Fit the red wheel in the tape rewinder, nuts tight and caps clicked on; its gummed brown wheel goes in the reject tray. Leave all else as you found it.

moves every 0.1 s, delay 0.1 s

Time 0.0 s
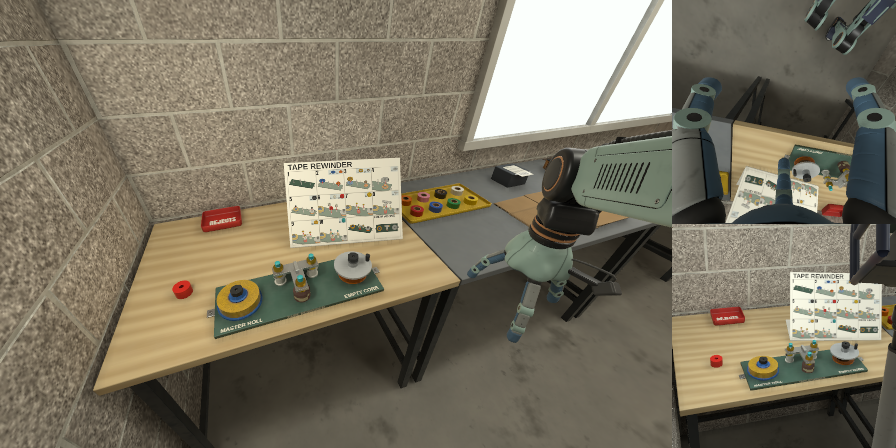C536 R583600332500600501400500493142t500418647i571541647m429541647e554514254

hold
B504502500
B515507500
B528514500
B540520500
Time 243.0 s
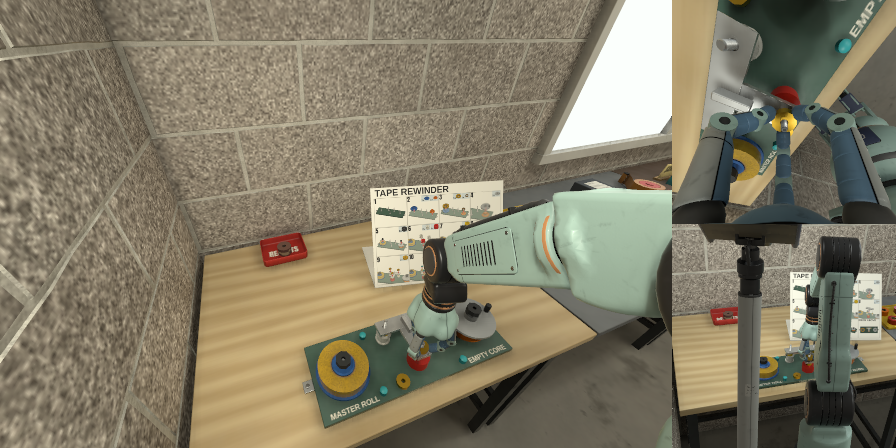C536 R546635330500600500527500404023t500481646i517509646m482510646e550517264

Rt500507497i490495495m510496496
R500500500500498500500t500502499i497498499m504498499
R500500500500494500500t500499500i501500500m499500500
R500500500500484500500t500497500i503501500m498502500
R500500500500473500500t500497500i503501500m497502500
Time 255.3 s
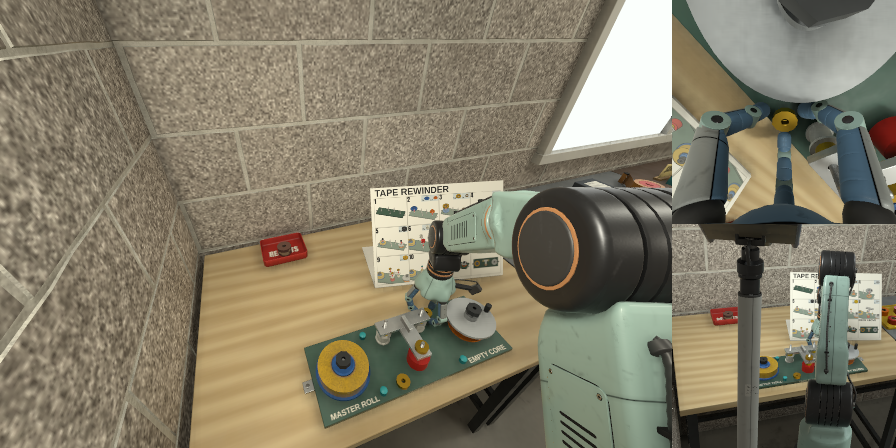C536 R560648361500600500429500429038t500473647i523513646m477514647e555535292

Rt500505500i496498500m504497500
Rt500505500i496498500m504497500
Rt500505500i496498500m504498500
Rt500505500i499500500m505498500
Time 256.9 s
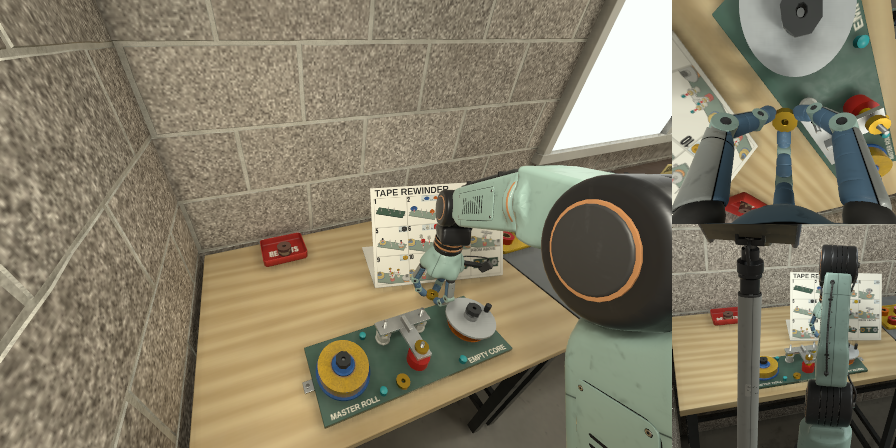C536 R560628361500600500432500427023t500481646i518510646m483510646e554528284

R484484482500470500500
R482498479499469500500
R486508483499476500500
R493510491500485501500
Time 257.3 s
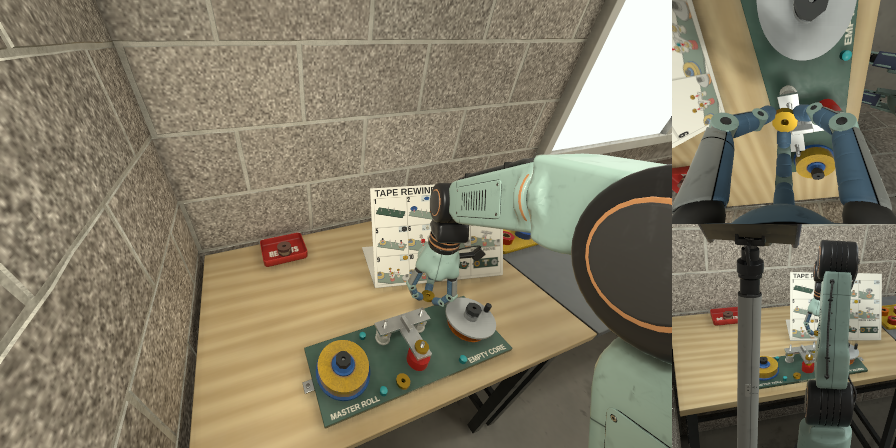C535 R553623353501600500471500404023t500481646i518510646m483510646e552522275

R498508497500493501500
hold
hold
hold
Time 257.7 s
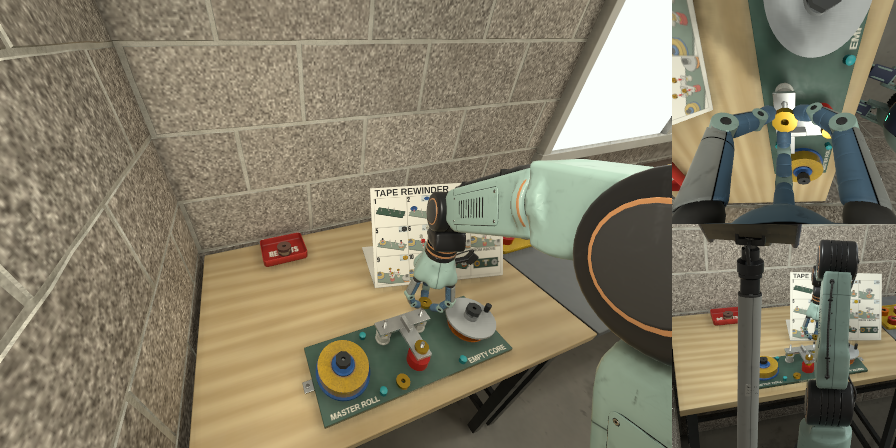C536 R552626352500600500477500403023t500481646i518510646m483510646e552522275

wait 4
R500503500
R500506500
R500508500
R500508500
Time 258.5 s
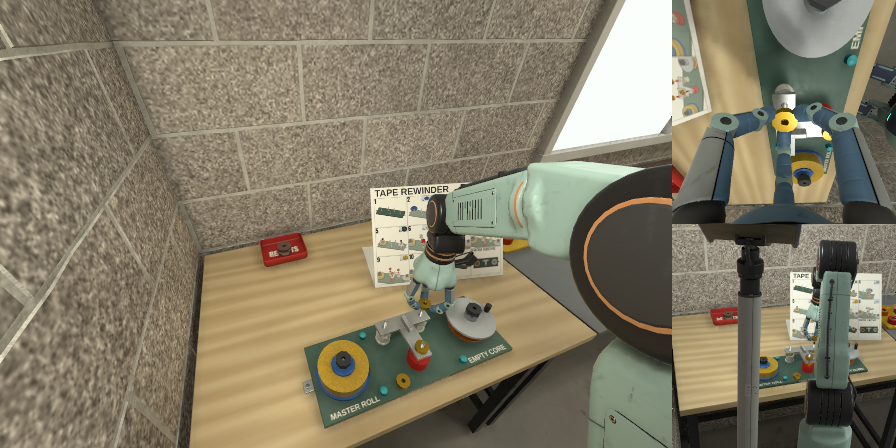C536 R552627352500600500477500403023t500481646i518510646m483510646e552523276

R500507500
R500506500
hold
hold
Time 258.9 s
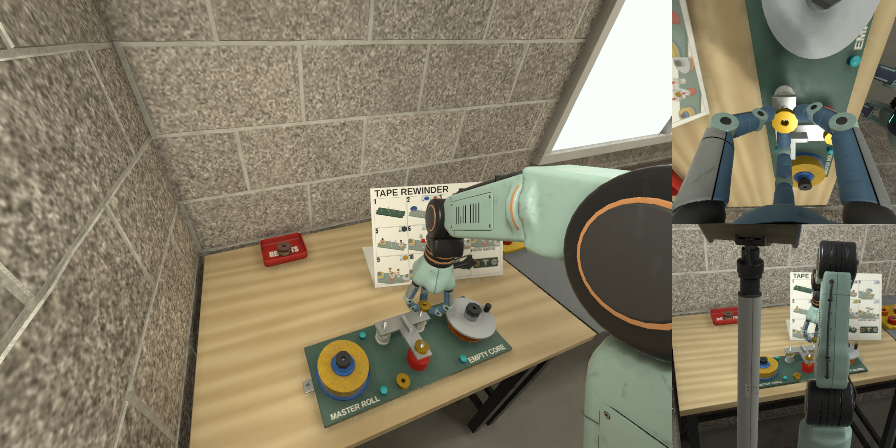C535 R552629352500600500477500403023t500481646i518510646m484509645e552523277

R499502500
R499499500
R500498500
R500495500
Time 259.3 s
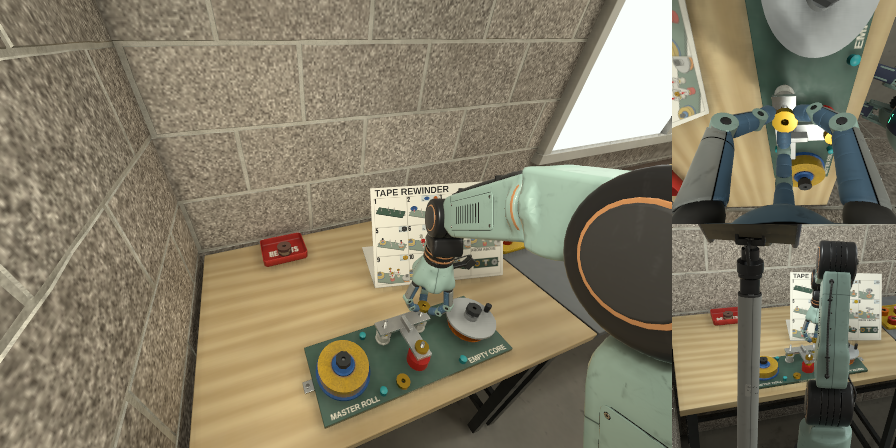C536 R552629352500600500477500403023t500481646i518510646m483510646e552523277

R500496500
hold
hold
R500502501
R500505501
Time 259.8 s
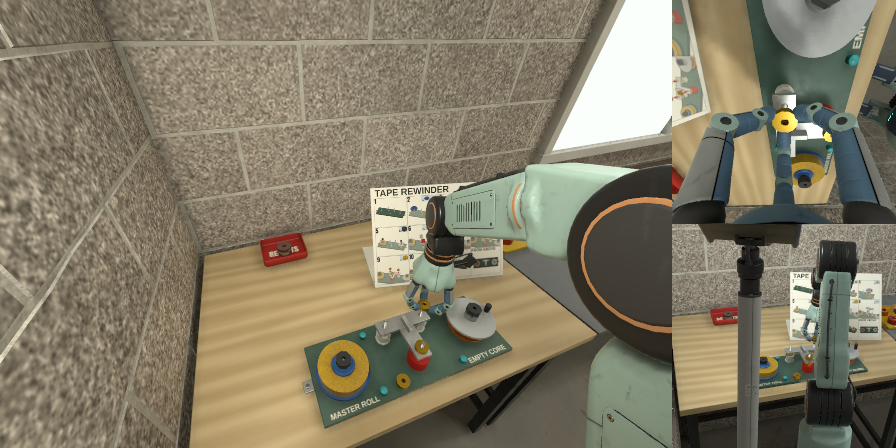C536 R552628352500600500477500403023t500481646i518510646m483510646e552523277

R500506501
R500505500
R500505500i482489491m517490491
hold
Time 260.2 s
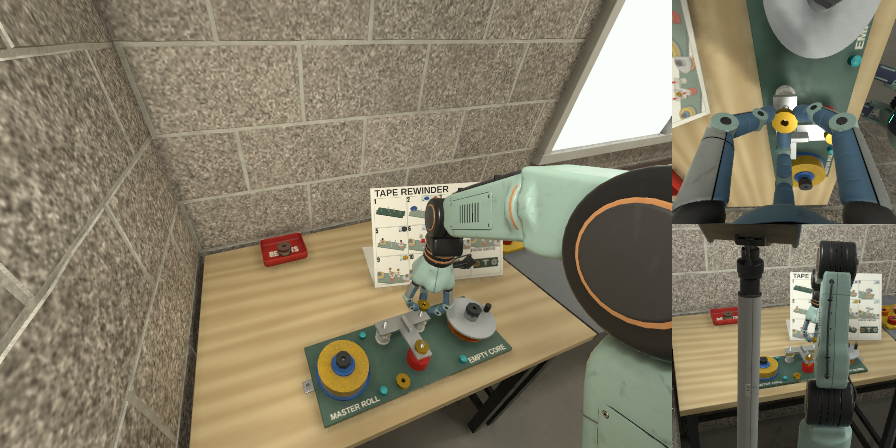C535 R552629352500600500477500403023t500481646i518510646m483510645e552523278

hold
R500502500
R500500500
R500498500
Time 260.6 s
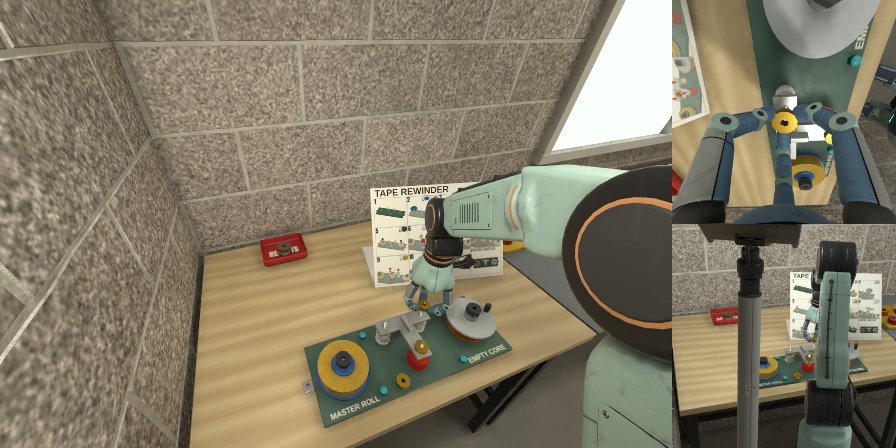C535 R552629352500600500477500403023t500481646i518510646m483509645e552523277

R500496500
hold
hold
hold
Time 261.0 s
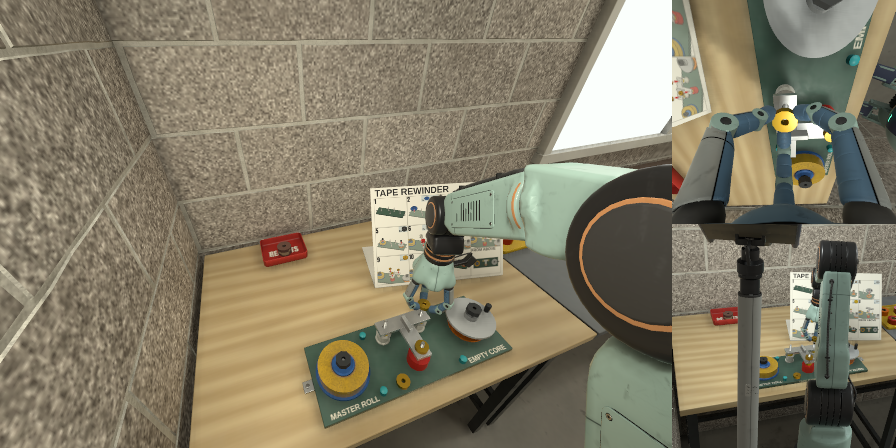C536 R552628352500600500477500403023t500481646i518510646m483510646e552523277

R500502499
R499504498
R499506498
R499506499
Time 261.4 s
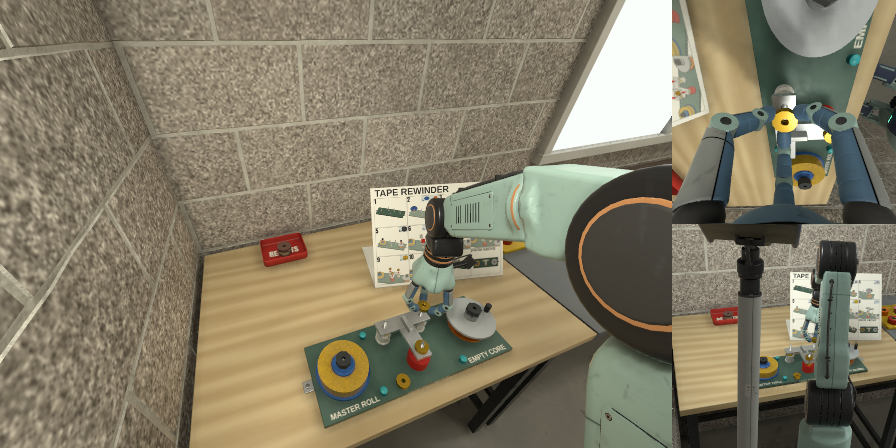C536 R552629351500600500477500403023t500481646i518510646m483510646e551523277

R500503500
hold
R500500500
hold
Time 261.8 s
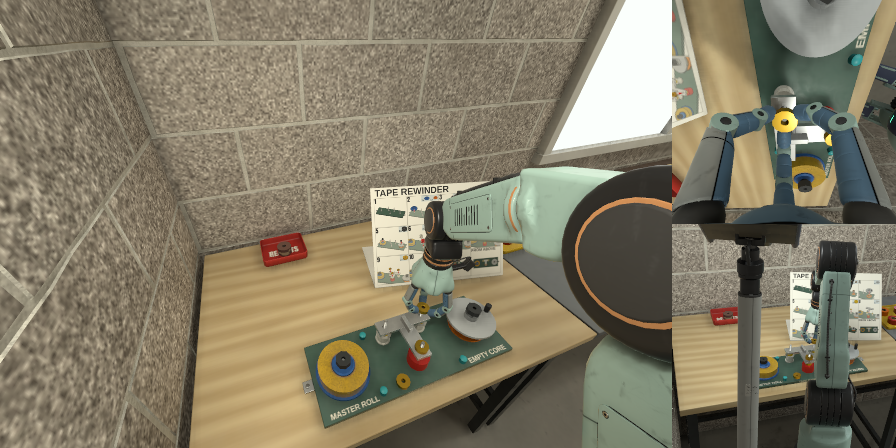C536 R552630351500600500477500403023t500481646i518510646m483510646e551523277

hold
R500504500
R500508500
R500509500t501515493i481490490
R500507500500501500500
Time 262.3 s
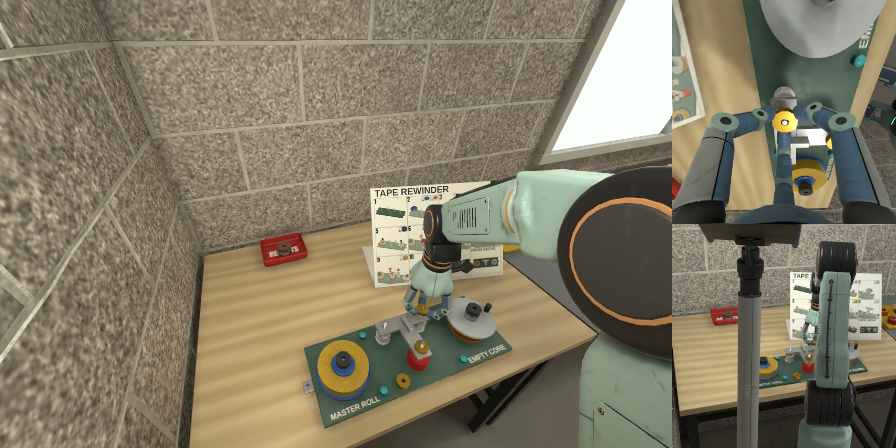C536 R552633352500600500477500403023t500481646i518510646m483510646e551524278

R500504500500506500500
R500501500500514500500
R500501500500524500500
R500501500500534500500
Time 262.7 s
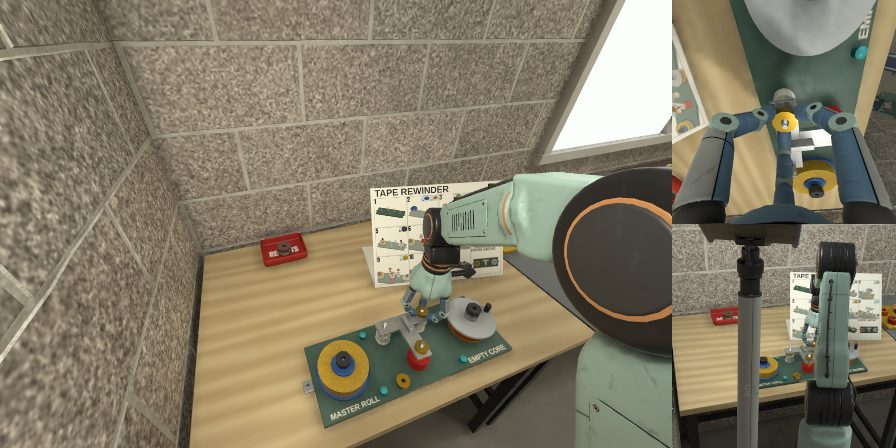C536 R552634352500600500462500407023t500481646i518510646m483510646e551525279

R499501500500543500500
R499501501500549500500
R500501501500552500500m516489492
R500501501500553500500
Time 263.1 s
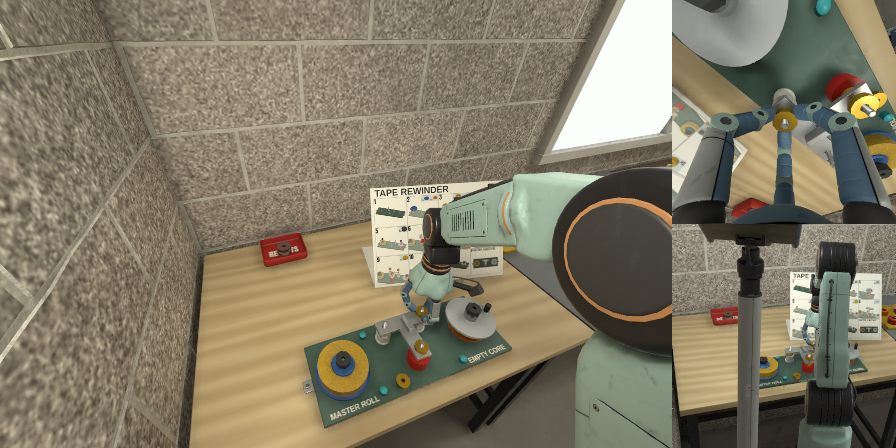C535 R552634352500600500408500460023t500481646i518509646m484510646e551525279

R500501501500553500500
R500501501500553500500
R500501501500553500500
R500501502500552500500t501515493i480492490m515489491
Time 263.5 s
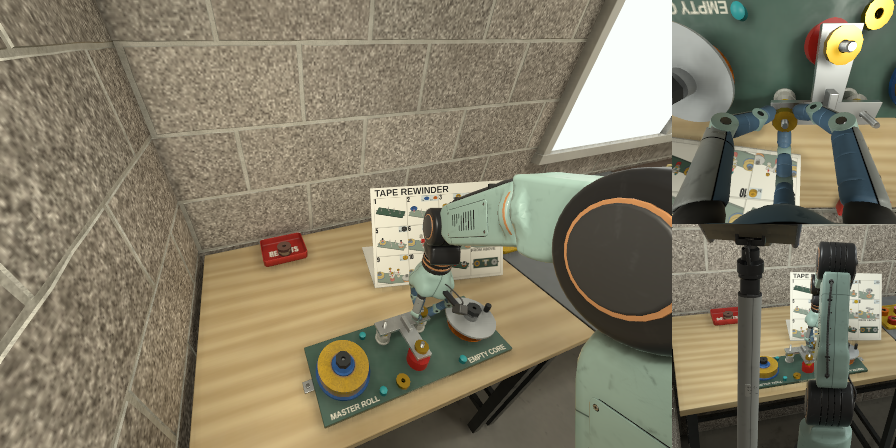C535 R552634352500600500407500538023t500481646i518509646m484510646e551525279

R500501502500553500500
R500501502500553500500
R500501502500553500500
R501500501500553499500
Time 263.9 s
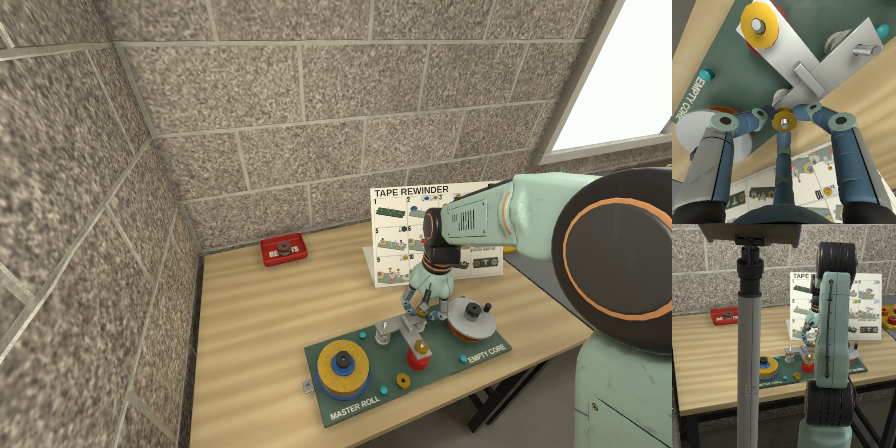C535 R552634352500600500454500589023t500481646i518510646m483509646e552525280

R501500501500553499500
R501501501501553500500
R501501501501553500500
R501500501500553499500
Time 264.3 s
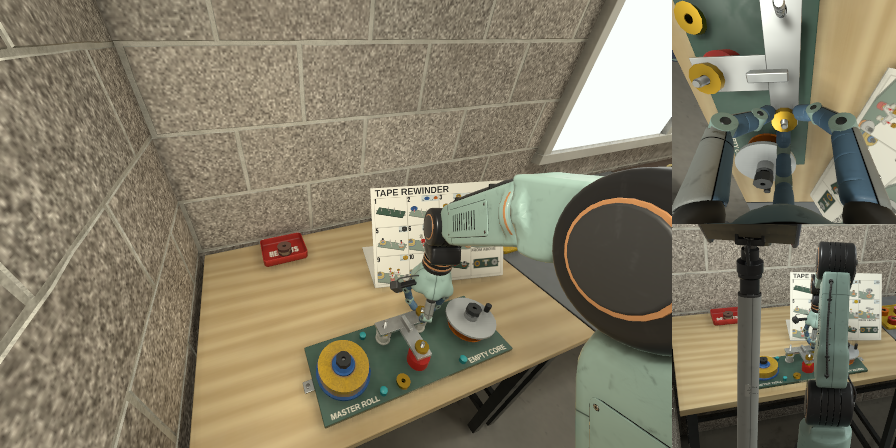C535 R552634351500600500531500595023t500481646i518510646m483509646e552525279

R501500501500553499500
R501500501501553500500
R501500501501552500500
R501500501500552499500
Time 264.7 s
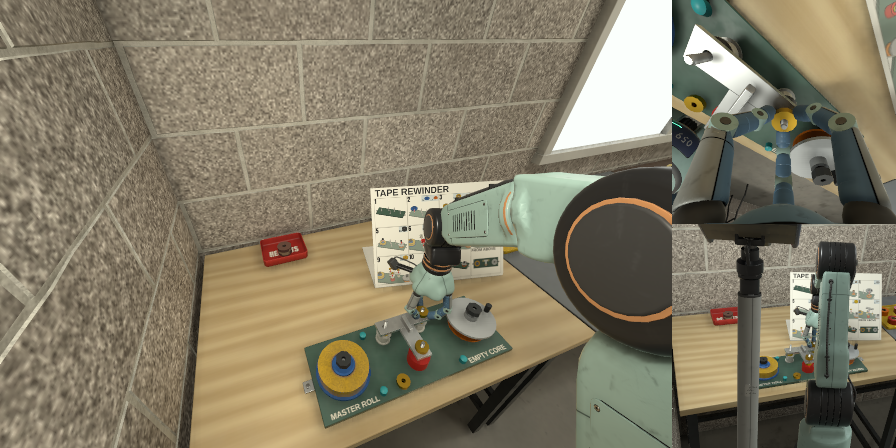C535 R552634351500600500590500543023t500481646i517510646m483509646e552524279

R501500501500552499500
R501500501500553500500
R501500500500553500500t501516492i483490490m518491491
R501500500500553499500
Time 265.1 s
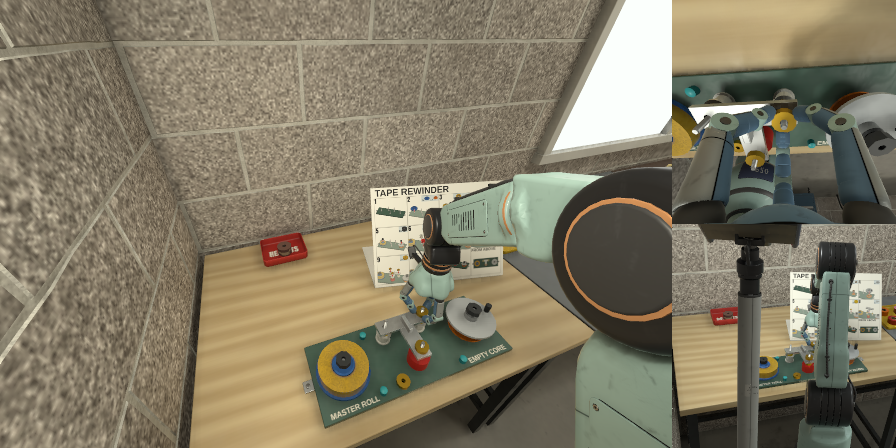C536 R552634351500600500594500466023t500481646i517510646m482509646e552525279

R501500500500553499500
R501500501500552499500
R501500501500544500500
R501500500501533500500
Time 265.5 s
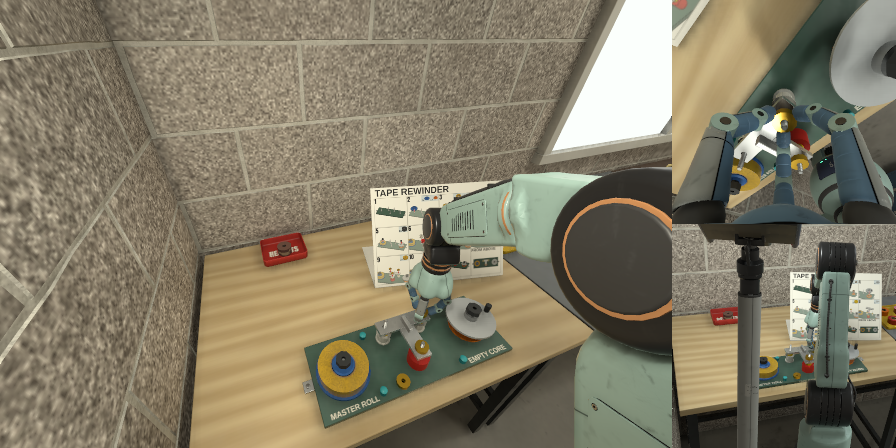C536 R552634352500600500536500407023t500481646i517510646m482510647e552525279

R501500500500519499500
hold
R501500500500501500500
hold
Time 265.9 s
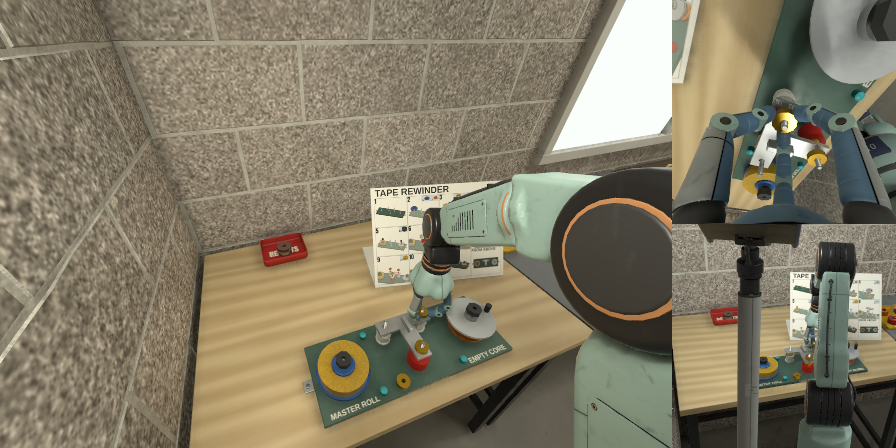C536 R552634352500600500520500402023t500481646i517510646m482510647e552525279

R501500500500499500500t501511495i487492493m514492493
R500500500500497500500t500504498i496497498m505497498
R500500500500493500500t500499500i501501500m499501500
R501500500500483500500t500497500i502501500m497502500
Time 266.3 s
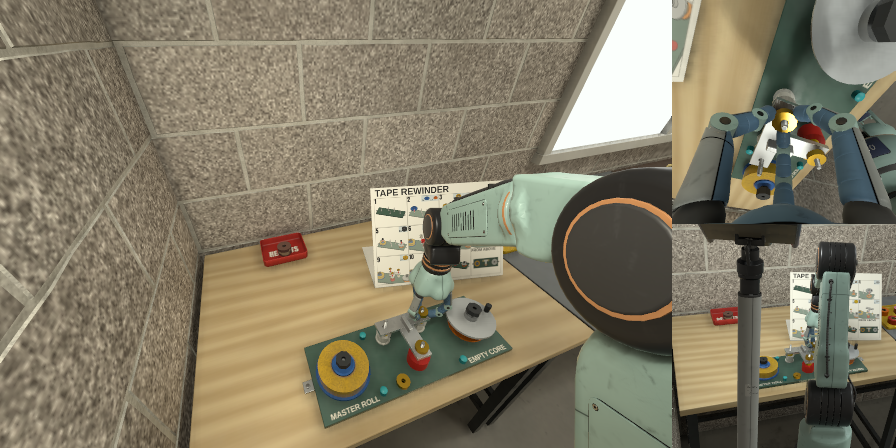C536 R552634352500600500524500403025t500480646i518511646m481510647e552525279

R501500500500471500500t500496500i503502500m497502500
R500500500500459500500i503501500
R500500500500451500500i501500500m499501500
R500500500500447500500t500499500i501500500m499501500
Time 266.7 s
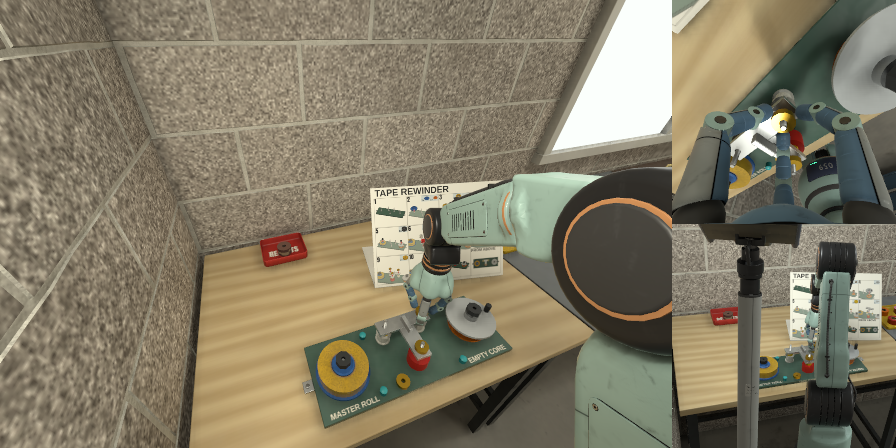C536 R552634352500600500567500425032t500476646i520513646m478511647e551525279

R500500500500446501500t500499500i501500500
R500500500500446501500
R500500500500446500500t500499500
R500500500500446500500
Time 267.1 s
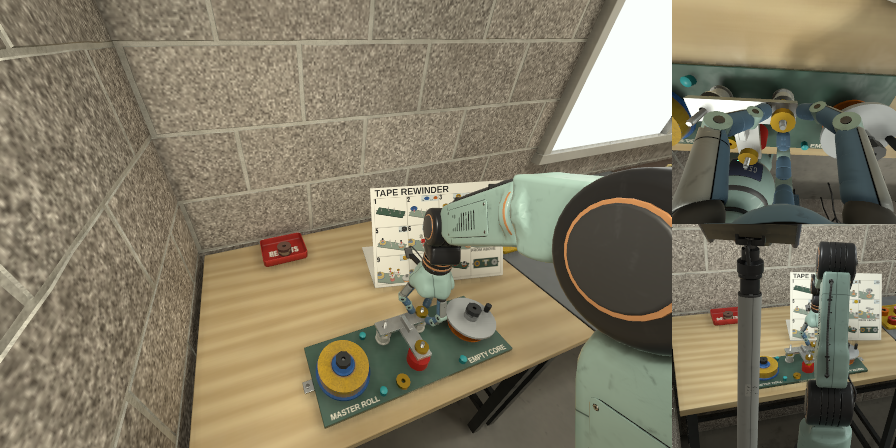C536 R552634352500600500600500508034t500475646i521512646m477512647e551525279

R500500500500447501500
R500500500500446501500
R500500500500446500500
R500500500500447500500
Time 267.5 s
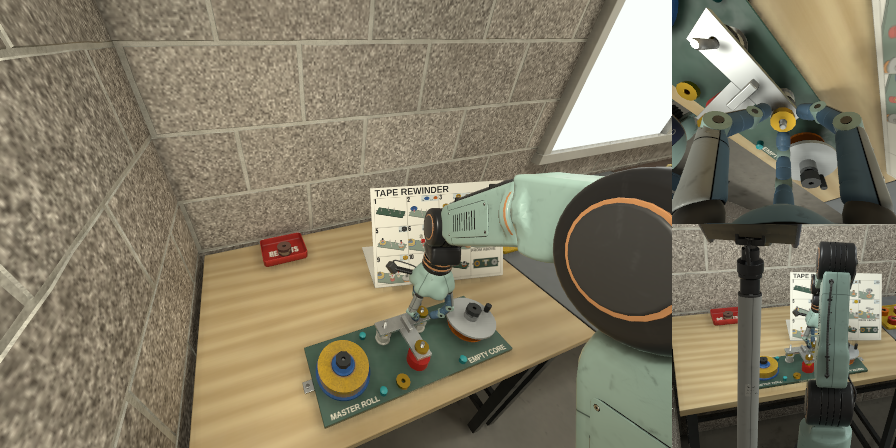C536 R552634352500600500570500572034t500475646i521512646m477512647e552525279

R500500500500447500500
R500500500500446500500
R500500500499445500500
R500500500499446500500
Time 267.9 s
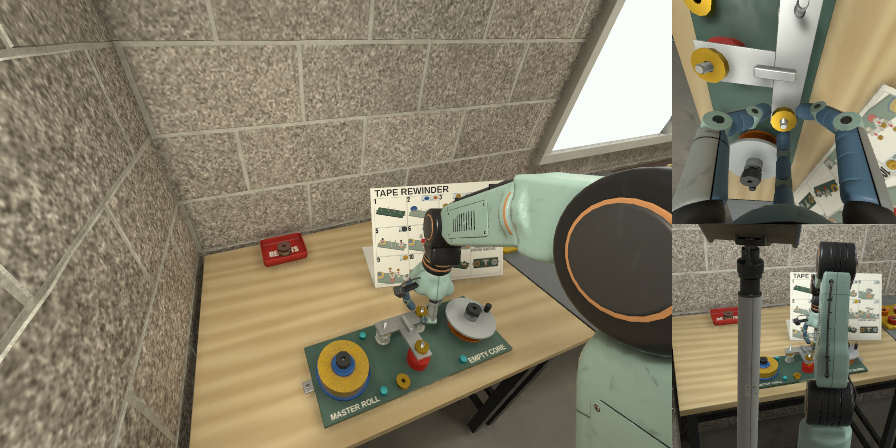C536 R552634352500600500495500600034t500475646i521512646m477512647e552524279

R500500501500447500500
R500500500500446500500
R500500500500446501500
R500500500500446501500
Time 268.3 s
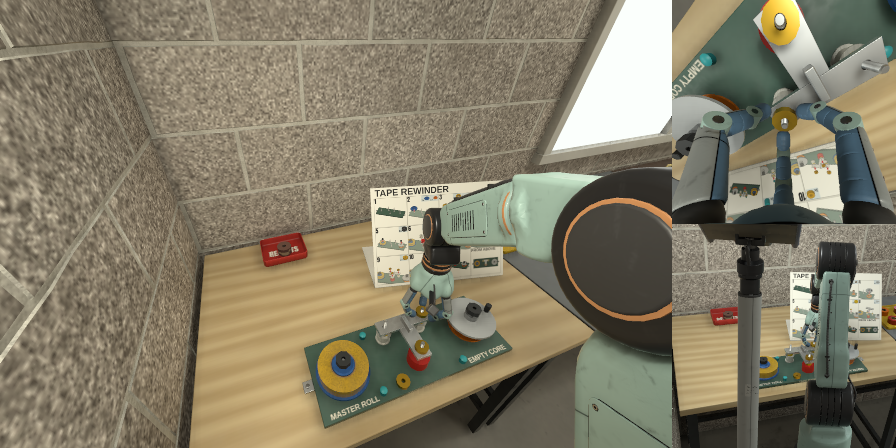C536 R552634352500600500418500557034t500475646i521512646m477512647e552525279

R500500500500446500500
R500500500500446500500
R500499500500446500500
R500500500500446500500
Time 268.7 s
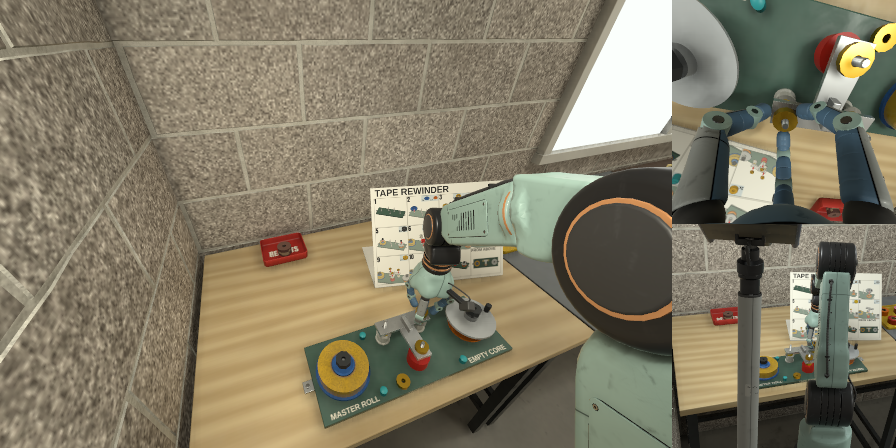C536 R552634352500600500402500479034t500475646i521512646m477512647e552525279

R500500500500446500500
R500500500500446500500
R500500500500448500500
R500500500500455500500
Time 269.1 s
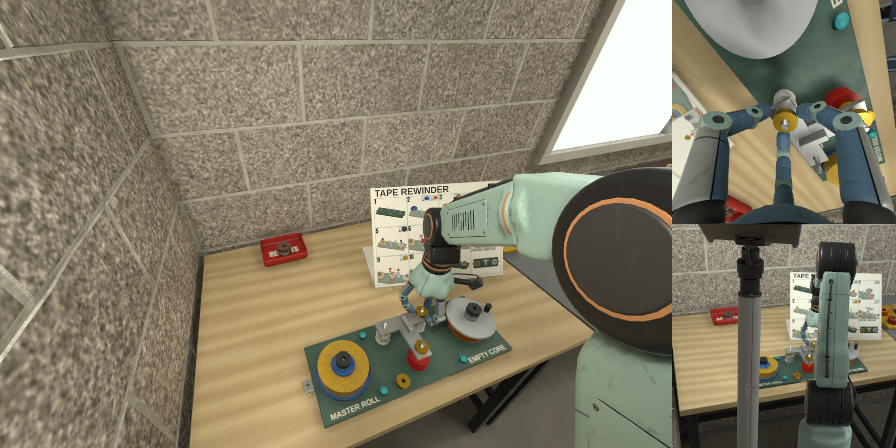C536 R552634352500600500441500420034t500475646i521512646m477512647e552525279

R500500500500466501500
R500500500500481501500
R500500500500494500500
hold
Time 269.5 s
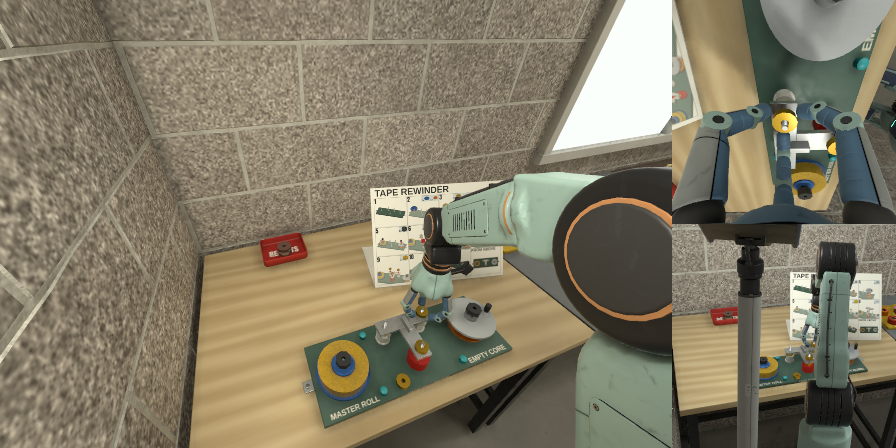C536 R552634352500600500479500402034t500475646i521512646m477512647e552525279

hold
Rt500504501i497498501m505498500
R500500500500502500500
R500500500500506500500t500505500i496498500m505498500
R500500500500510500500t500506500i495497500m501500500
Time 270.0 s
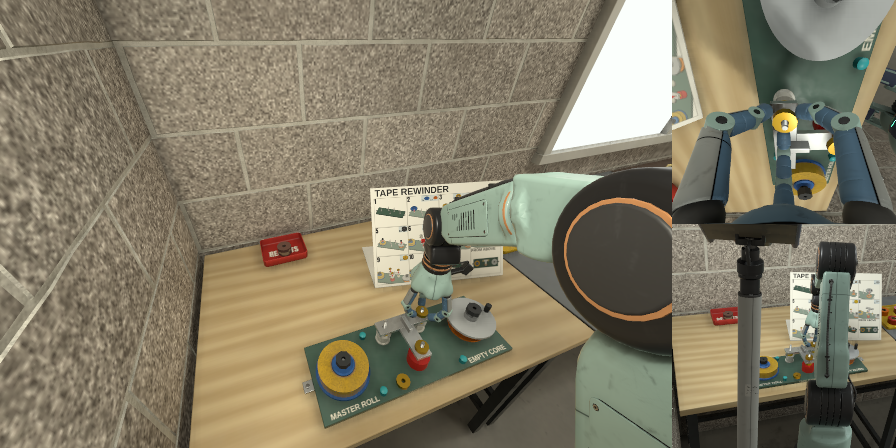C536 R552634352500600500476500403028t500478647i520511647m480511647e552525279

R500500500500519500500t500506499i499499499
R500500500500529500500t500503499i496498498m505497498
R500500500500541499500t500507496i488495494m512492494
R500500499500549499500t500510495i483492492m516490492
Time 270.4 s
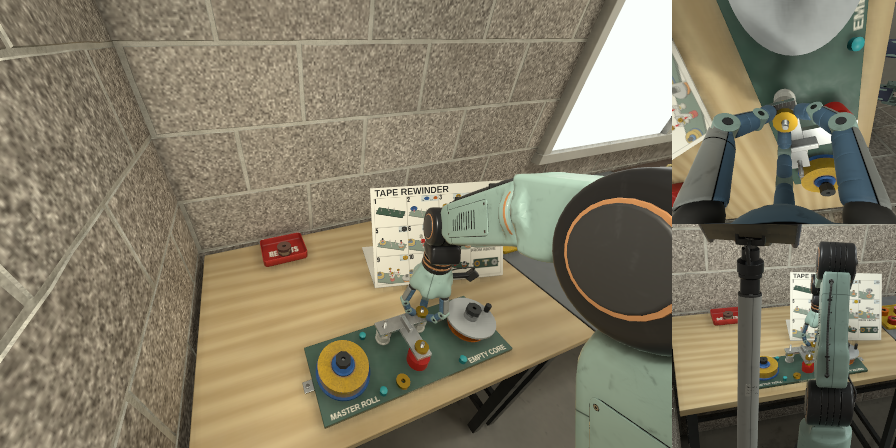C536 R552634352500600500451500413026t500481647i519510647m481512647e552525279

R500500500500552500500t500511495i483492492m516490492
R500500500500554500500t500512494i482492491m517490491
R500499500500554500500t500514493i480491490m518489490
R500499500500554500500i479491489m519488489
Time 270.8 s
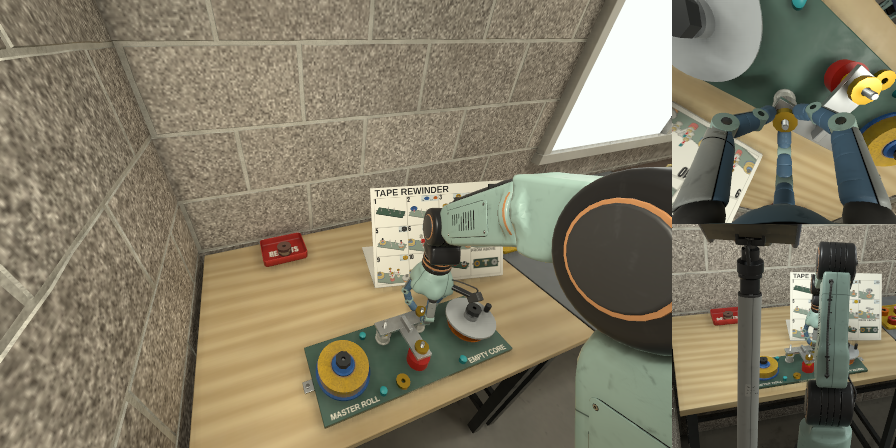C536 R552634352500600500404500472023t500481646i518509647m483511647e551525279

R500500501500553500500
R499500501500553499500t500514493
R499499501500554499500
R500499501500553500500
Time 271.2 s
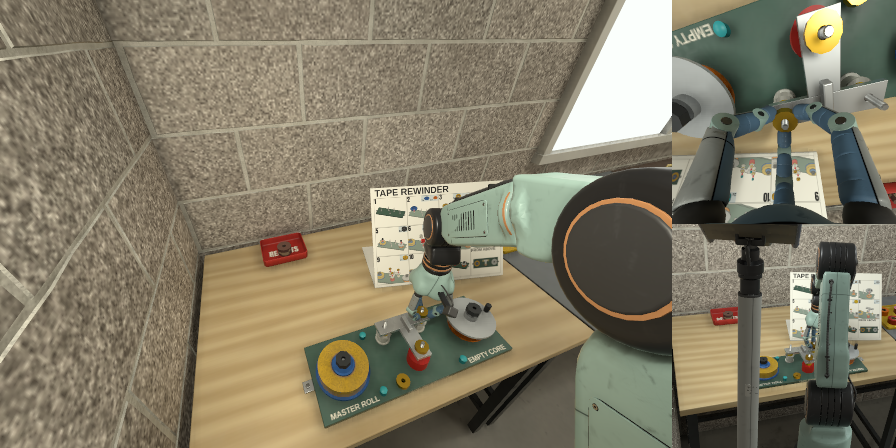C535 R552634352500600500414500551023t500481646i518509646m483510646e551525279

R500499501501554500500
R500500501501554500500
R500499501500554500500
R500499502500554500500
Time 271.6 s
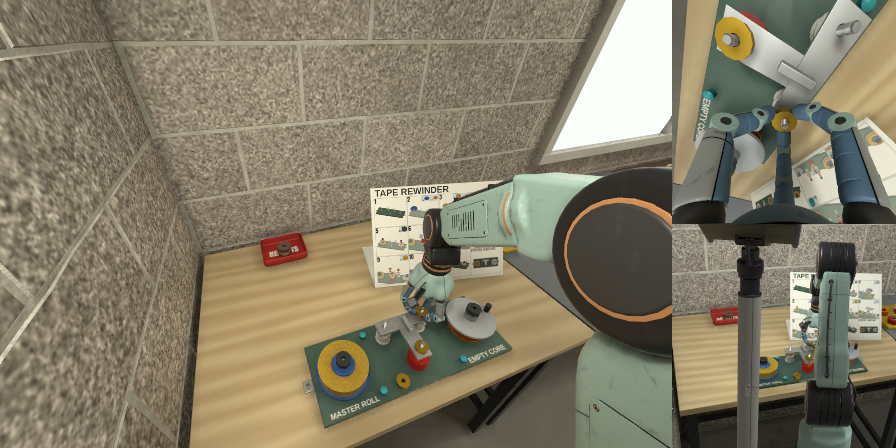C535 R552634351500600500488500599023t500481646i518509646m483510646e552525279

R500500502500553499500
R500499501500553499500
R501499501501553500500
R501500501501554500500
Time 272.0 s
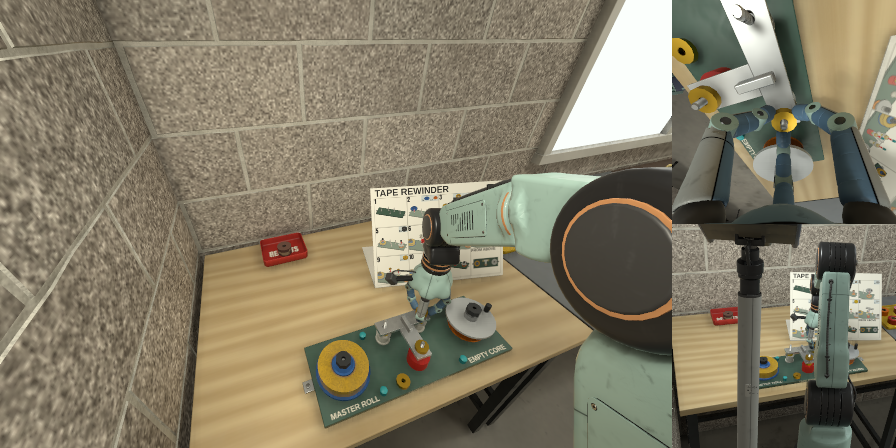C535 R552634351500600499556500583023t500481646i518509646m483509646e552525279

R501499501500554499500i480493490m519490490
R501499501500554499500
R501500501500553500500
R501499501501554500500
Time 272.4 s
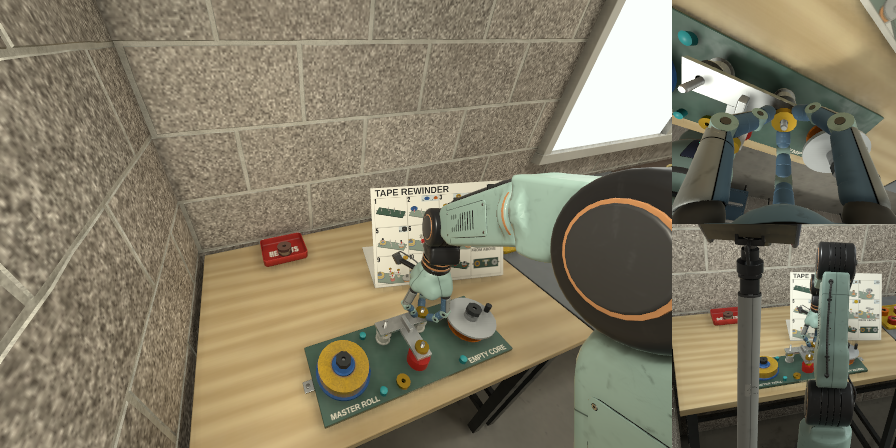C536 R552634351500600500599500516023t500481646i517509646m482509647e552525279

R501499501500554499500
R501500500500553499500
R501500500500553499500
R501499500500552500500
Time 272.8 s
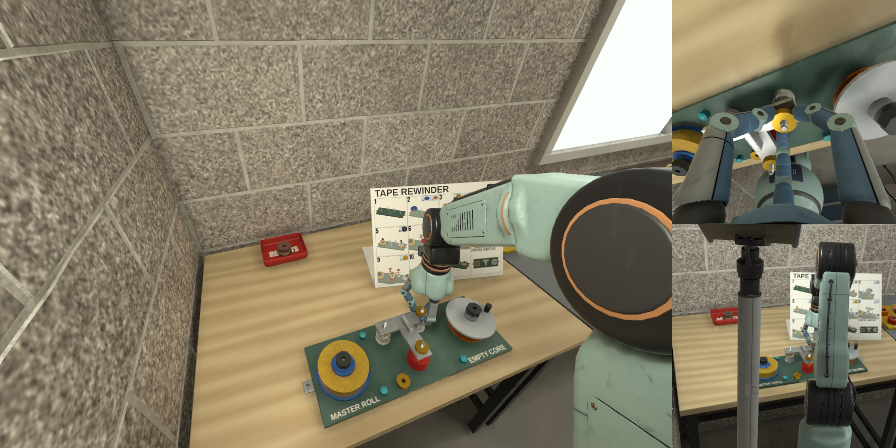C536 R552634352500600500580500439023t500481646i517510646m482509647e552525279

R501499500500544500500
R501500500500534499500
R500500500500519499500
R500499500501506500500t500515493i481491490m521491489
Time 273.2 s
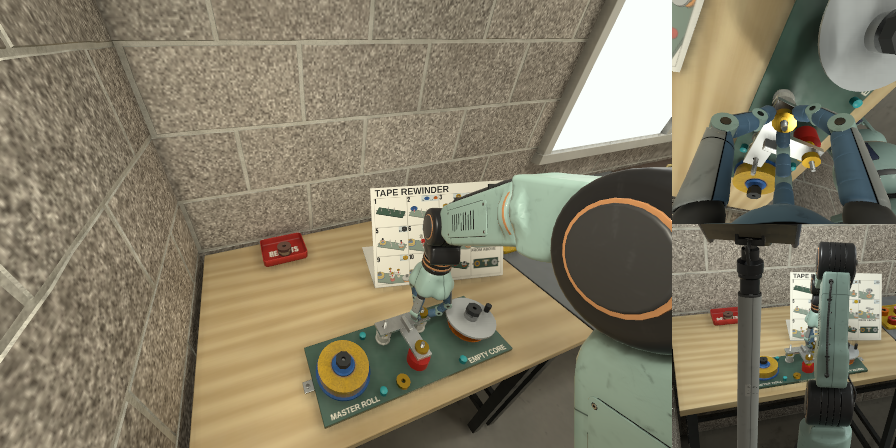C536 R552634352500600500525500403023t500481646i517510646m482509647e552525279

hold
R501499500500500500500
hold
Rt500511495i485493493m516492492
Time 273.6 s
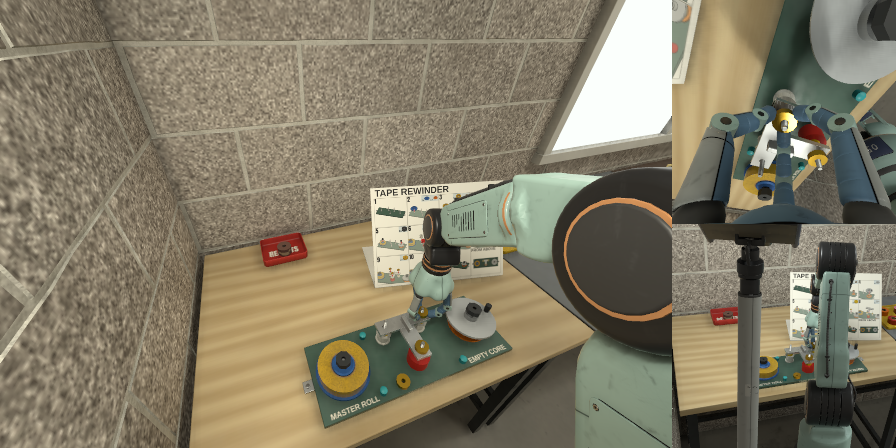C536 R552634352500600500519500402023t500481646i517510646m482510647e552525279

R500500500500498500500t500504499i495497498m506497498
R500500500500494500500t500499500i501500500m499500500
R500499500500483500500t500497500i503501500m498502500
R500500500500471500500t500495500i504502500m497503500
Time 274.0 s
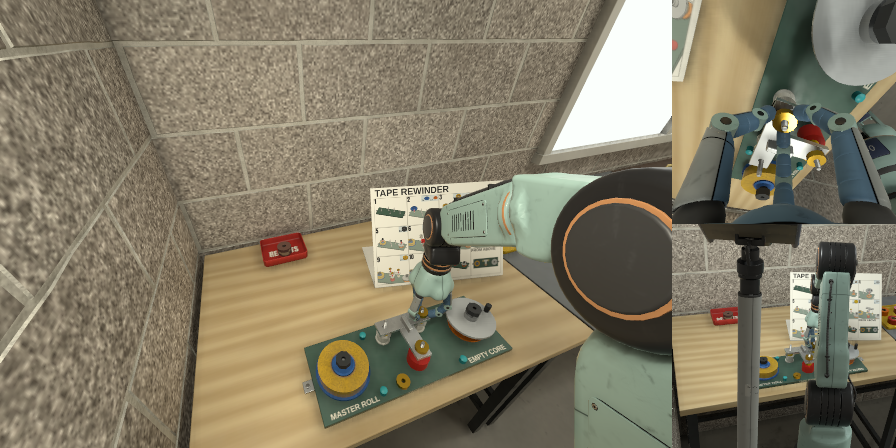C536 R552634352500600500523500403025t500480647i518511647m481510647e552525279

R500500500500459500500
R500500500500451500500t500498500
R500500500500448500500t500499500
R500500500500446500500t500499500
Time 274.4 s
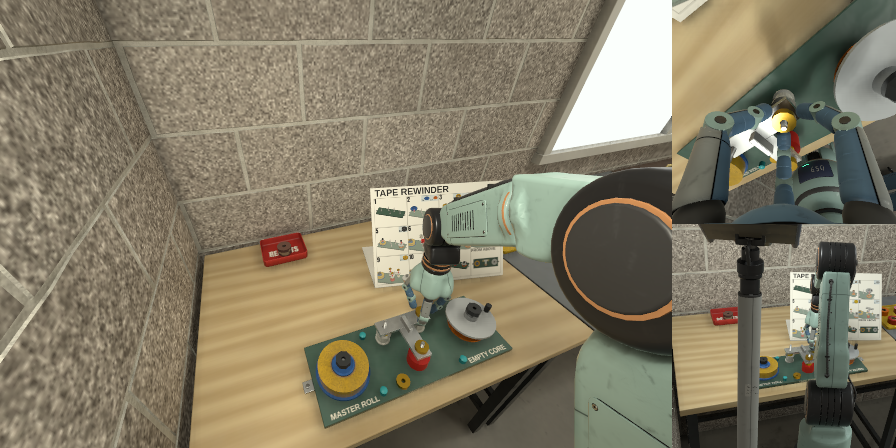C536 R552634352500600500573500432033t500476647i522512647m478513647e551525279

R500500500500446501500m500500499
R500500500500447501500
R501500500500446500500
R500500500500446500500
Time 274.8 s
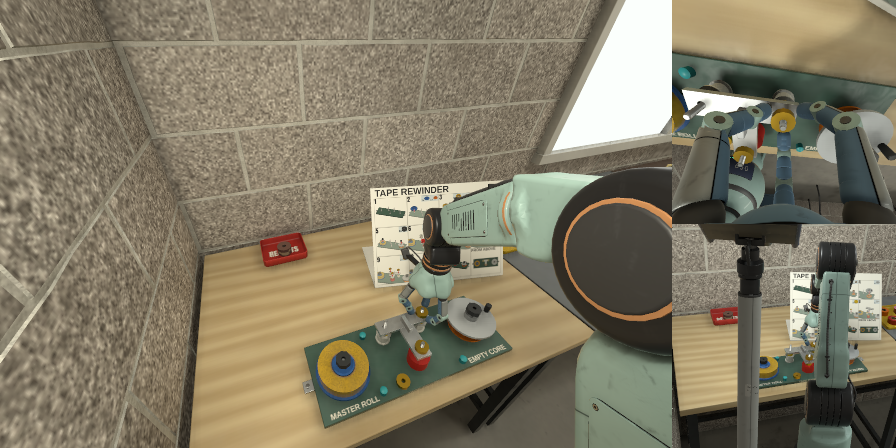C536 R552634352500600500600500506034t500475647i522513647m478513647e552525279

R500500500499446500500
R500500500499446500500
R500500500500447501500
R500500500500447501500
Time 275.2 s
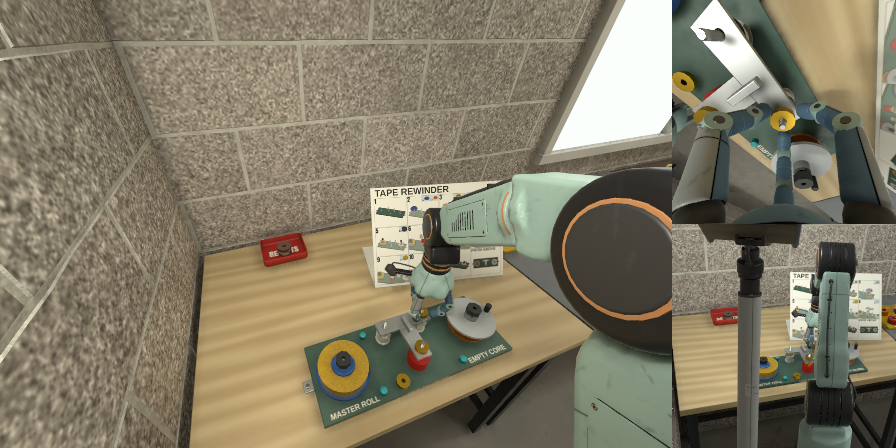C536 R552634352500600500563500578034t500475647i522513647m478513646e551525279

R500500500500446500500
R500500500500446500500
R500500500500446500500
R500500500500446500500
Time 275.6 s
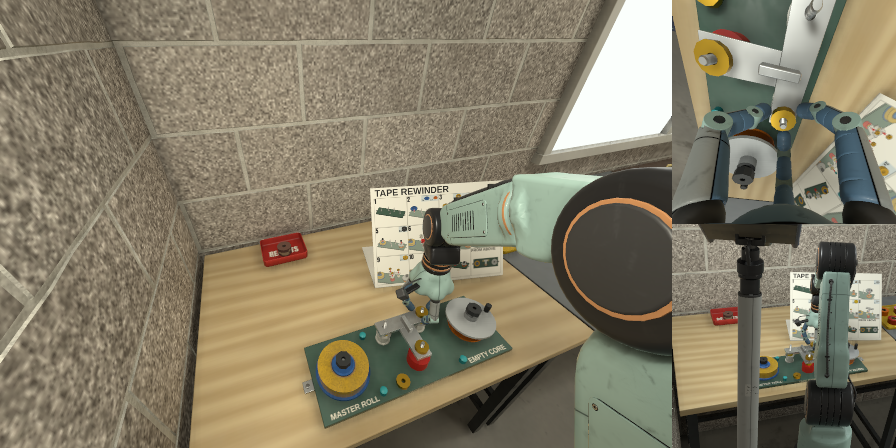C536 R552634352500600500486500599034t500475647i522513647m478513646e552525279

R500500500500446500500
R500500500500446500500
R500500500499447500500
R500500500499446500500
